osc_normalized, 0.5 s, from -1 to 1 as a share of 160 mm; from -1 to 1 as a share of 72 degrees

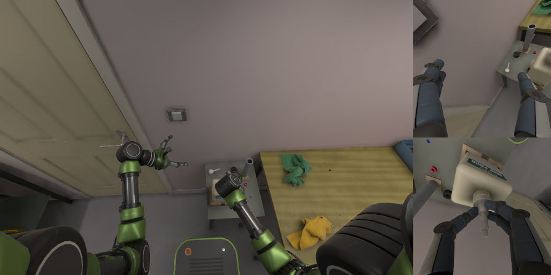R 424 -115 251, 24 18 -95, -50 87 4, 9, tips 0 -13 145, 12 12 146, -12 13 146. L 531 121 418, 65 -51 -56, -75 -52 -40, 126, tips 0 75 145, 12 -74 147, -12 -74 147. Base. Camera 105 -3 1131, 57 -2 -82, -4 -100 0

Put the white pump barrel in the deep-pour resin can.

[0.000, 0.000, 0.000, 0.000, 0.000, 0.000, 0.59, 0.000, -0.095, 0.014, 0.000, 0.072, 0.001, 0.000, 0.093, 0.015, 0.000, 0.000, 0.000, 0.000, 0.000, 0.000, -1.00, 0.000, 0.000, 0.000, 0.000, 0.000, 0.000, 0.000, 0.000, 0.000, 0.000, 0.000, 0.000]
